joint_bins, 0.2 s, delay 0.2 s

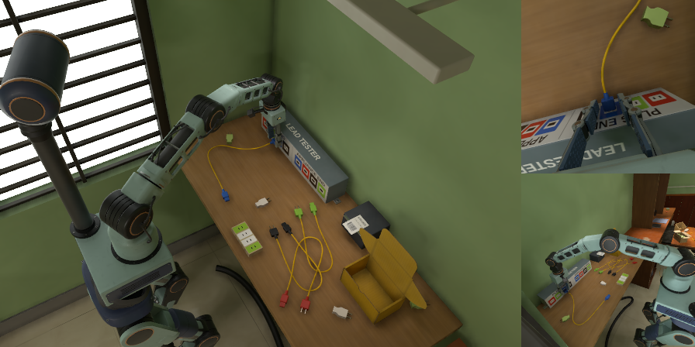R joints -21 65 1 48 -3 61 25, 688 248 66, 10 0 -99, 4 100 0, 44. Torso joints 360. Base. Camera -63 -806 1378, 35 54 -76, 85 -53 1

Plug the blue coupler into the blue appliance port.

122 105 120 163 133 119 159 81 128 128 128 128
